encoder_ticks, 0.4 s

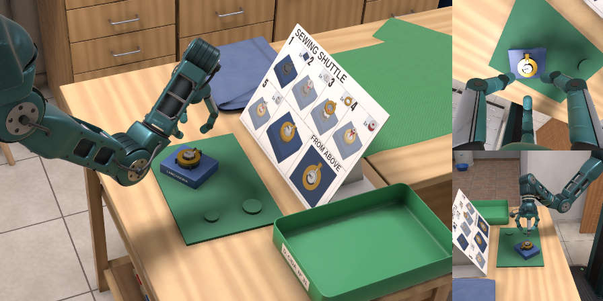R joints -11 37 98 41 -113 134, 526 157 149, 0 0 -100, -16 -99 0, 50, tips 0 -33 152, 29 17 152, -28 16 152. Torso joints 696. Camera -173 -1049 1220, 43 64 -63, 85 -53 3
1918,2471,3162,2511,767,3574,50,0,-33,152,29,17,152,-28,16,152,696

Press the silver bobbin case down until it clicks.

done
